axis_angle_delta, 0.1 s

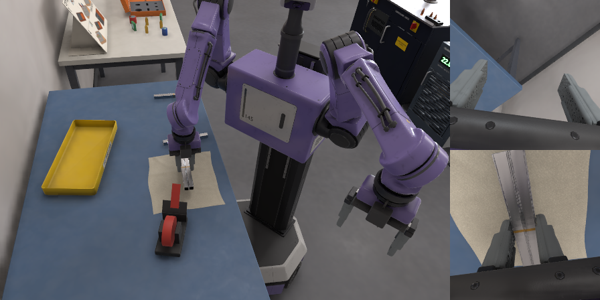R 382 -128 63, 0 0 -100, -76 65 0, 30. L 441 421 283, 0 0 -100, 0 100 0, 94. Base. Camera 931 402 844, -60 -42 -68, -61 79 5

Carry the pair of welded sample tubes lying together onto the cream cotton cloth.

right position: 0.0 0.0 -0.4; rotation: -0.02 -0.06 1.00 0.3; gripper: 0.0
left position: 0.0 0.0 0.0
base: 0.0 0.0 0.0
